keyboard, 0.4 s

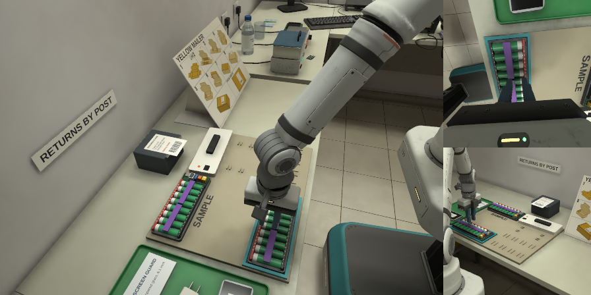R 84 588 392, 0 100 0, -94 0 33, 20. Base. Camera 1408, -3 66 75, 100 5 0

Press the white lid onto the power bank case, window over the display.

> a41 r2 w88 q1 z13
